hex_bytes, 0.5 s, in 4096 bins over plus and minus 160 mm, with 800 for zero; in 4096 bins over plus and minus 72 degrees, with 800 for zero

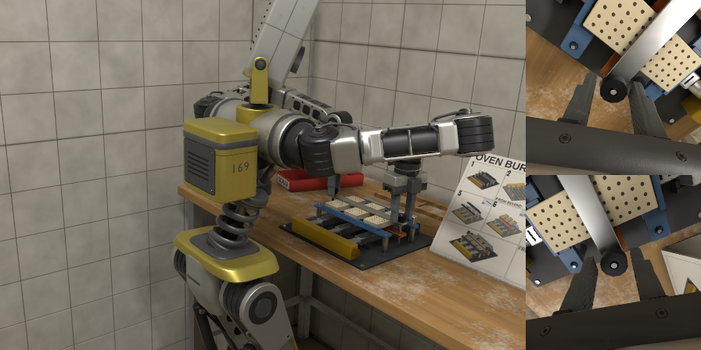R 388 509 1325, 0 100 0, 90 0 44, 37. L 233 509 1530, 0 100 0, -46 0 -89, 37. Base. Camera 602, 1 29 96, 100 -3 0

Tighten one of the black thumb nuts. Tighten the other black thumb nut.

7FE7FB801807805239A948008008007FF7FE243AA4800800800
